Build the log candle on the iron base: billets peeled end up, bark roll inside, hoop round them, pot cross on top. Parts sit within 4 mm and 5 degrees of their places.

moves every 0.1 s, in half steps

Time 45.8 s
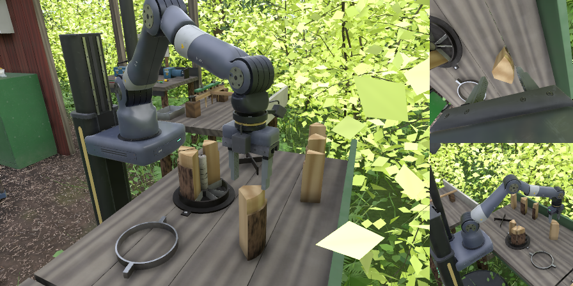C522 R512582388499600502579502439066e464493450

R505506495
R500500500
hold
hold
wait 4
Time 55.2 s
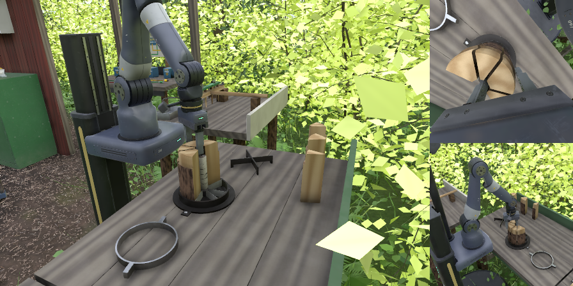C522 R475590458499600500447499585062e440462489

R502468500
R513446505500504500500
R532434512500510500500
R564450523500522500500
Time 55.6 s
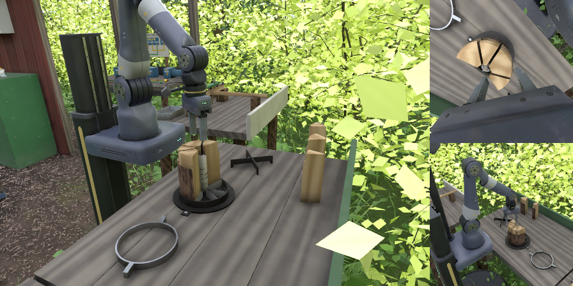C522 R479580459499600500450500587062e434460495

R593478534500534500505
R610496540502540500500
R616500541502546499500
R618500542502550499500
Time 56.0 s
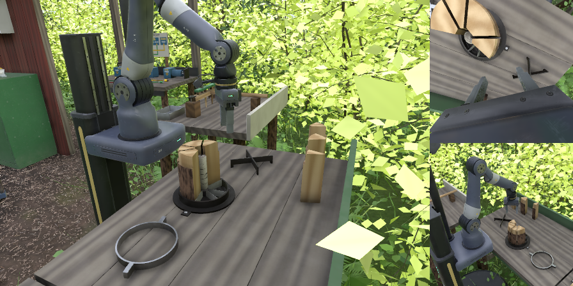C522 R504577468499600500482500598067e445462494

R618500542502552499500
R618502542500554498500
R619502544500558498500
R617500544500560498500
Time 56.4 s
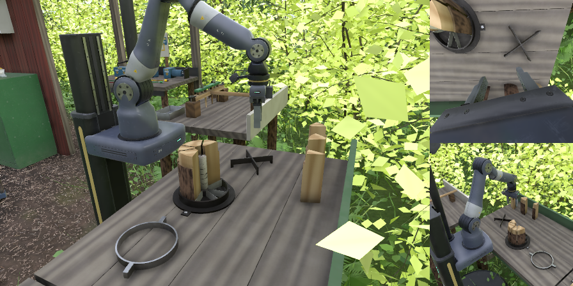C522 R530577478499600500524500597067e462469495

R616500541500560498500
R616500541502562499500
R616502541502564499500
R614504541500566498500
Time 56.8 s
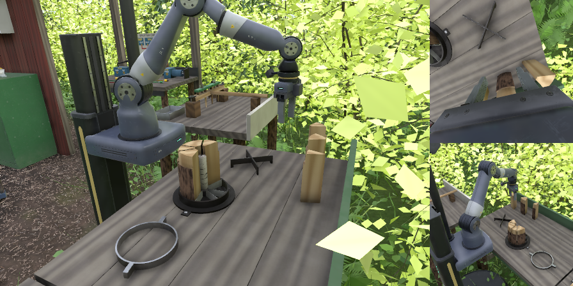C522 R556577487499600501565500576067e479480497

R616506541500566500500
R612512541500566500500
R602518536500562498500
R576520528500546498500
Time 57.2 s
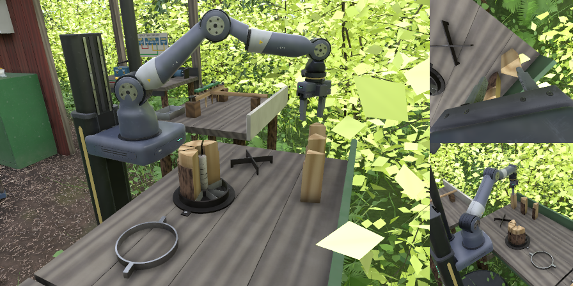C522 R579580496498600501592502538067e496500501

R547518517500530498500
R521510507500514498500
R506504499500504498500
R499500498
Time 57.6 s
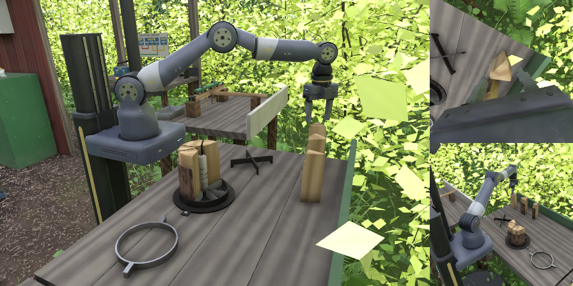C522 R584582497499600501596501529067e502509502

hold
hold
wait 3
R496496499
hold
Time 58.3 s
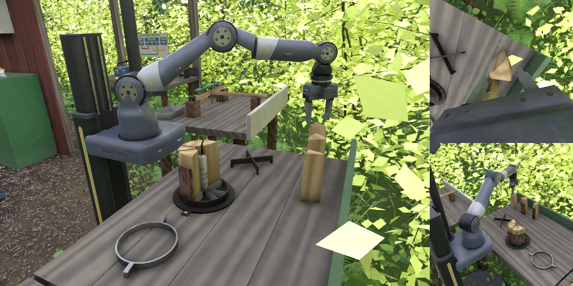C522 R584582497499600501596501529067e501508502

hold
hold
R493506496
R491516496
R493528496
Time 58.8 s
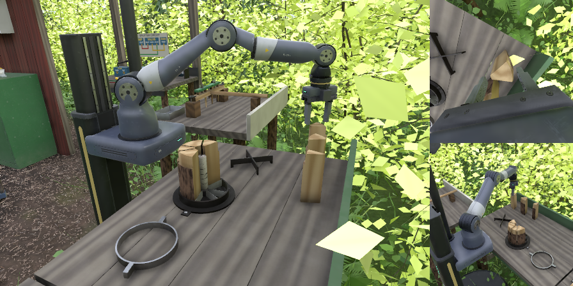C522 R583585497499600501596501529067e501507501

R496538499
R496532499
R496520499498500500474
R498506500
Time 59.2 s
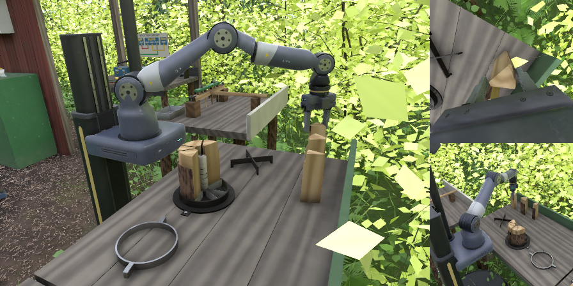C522 R582591497499600500596501529060e502509501

R498502500500500500500
hold
hold
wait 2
R498492500
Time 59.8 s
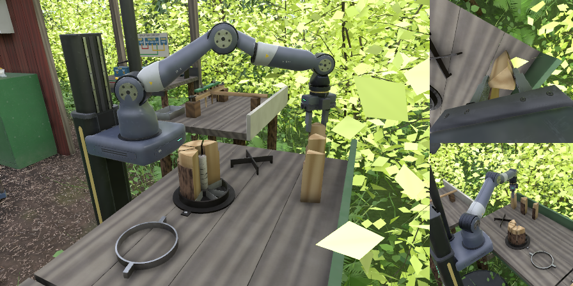C522 R583591497499600500596501529051e502510501

R498482500
R498454500
R494428499500502498500
R482406490500506498500
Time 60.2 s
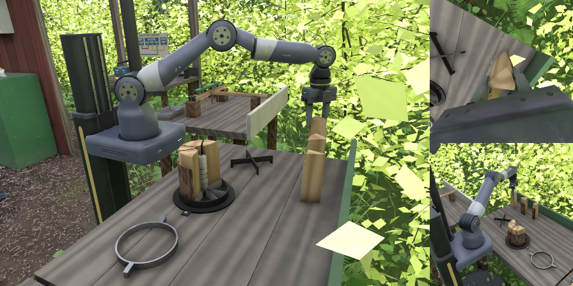C522 R582582497499600500596501529051e500506501

R466396480500512500500
R444390466500522500500
R426390456500530500500
R413398449502534500500
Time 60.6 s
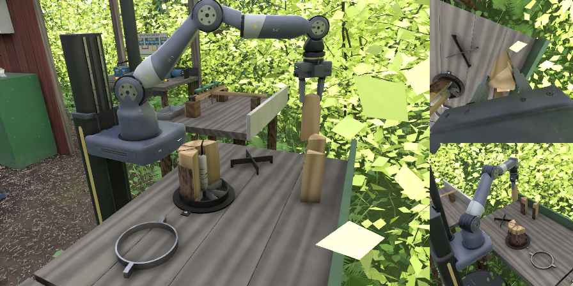C522 R574563491499600500599500517051e489490499

R410408446502536500500
R408434444500538502500
R408462446500538502500
R408482446500538500500
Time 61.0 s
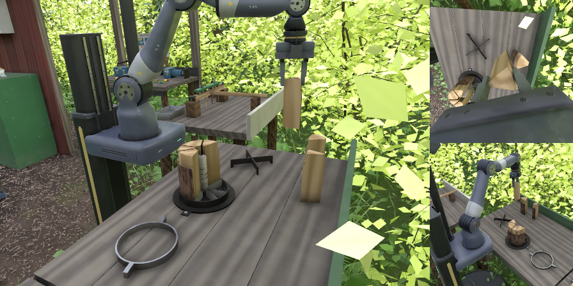C522 R555546480499600501599501489051e471475495

R408492444500540500500
R410498446500542502500
R410498446500542502500
R408496446500544500500
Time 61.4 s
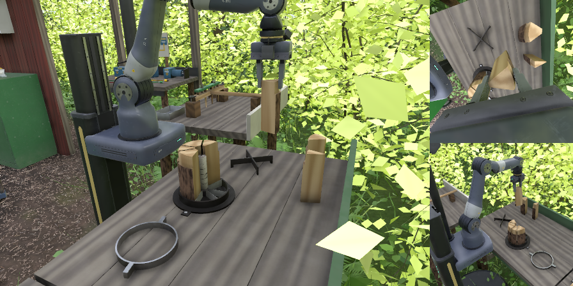C522 R532545467499600501590502456051e456467493

R410498446500544500500
R410498446500544502500
R408498446498546501500
R408498446498548500500
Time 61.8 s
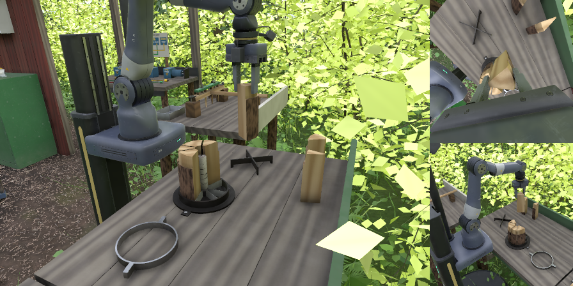C522 R513545455499600501569501428051e443462493

R410498446500550500500
R410498446500550500500
R411498448500550502500
R423500453500546502500
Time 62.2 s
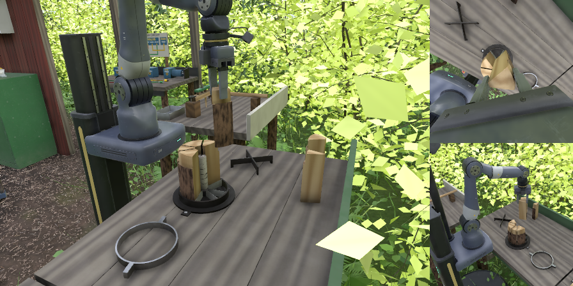C522 R494545443500600501537501407051e434460495

R435504460500540502500
R457506473500526500500
R478506487500512500500
R493502496
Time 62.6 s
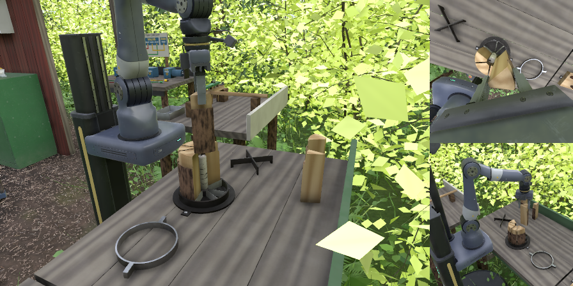C522 R484546437500600502518502402051e431460495

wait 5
R500500500
hold
hold
R500498500
hold
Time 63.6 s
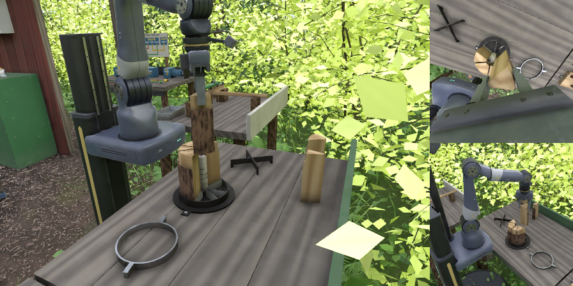C522 R484547437500600502517502401051e431460495

R500502502
R499506504498502500500
R497520503
R498542501
